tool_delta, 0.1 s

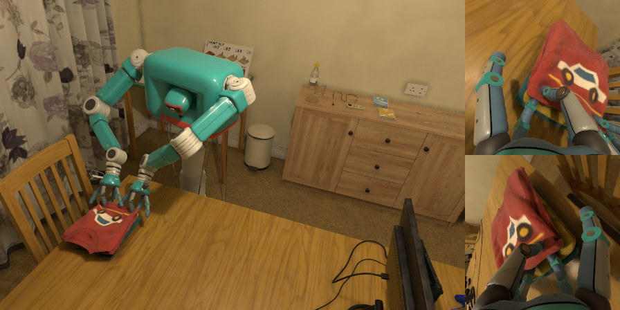R -476 994 1028, -9 66 -75, 35 72 60, 3, tips 0 -3 123, 76 0 122, 0 14 122, -83 0 119. L -351 992 993, -23 64 -74, -35 -76 -55, 2, tips 0 4 122, 75 0 122, 0 -11 123, -75 0 122. Base. Camera 1056, 4 56 83, 100 -7 0

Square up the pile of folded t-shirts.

R500502501500499499497t500526478i500500500m500467475r499500498 L501499501500500500498t500476480i500500500m500536470r500500500 B500500500
